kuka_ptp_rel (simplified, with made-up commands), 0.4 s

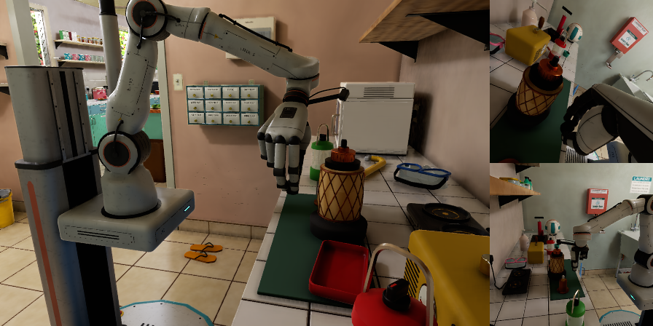R joints -13 11 104 -65 101 94, 536 -30 99, 1 -1 -100, -21 -98 1, 20, tips 21 46 176, 34 87 178, 9 86 177, -14 61 79, -31 59 72. Torso joints 446. Base. Camera 600 -743 342, -24 93 -27, 97 24 -1

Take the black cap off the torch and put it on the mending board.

PTP_REL {A1 0.26, A2 5.59, A3 0.70, A4 2.80, A5 -2.66, A6 9.15}
GRIP(4.6)
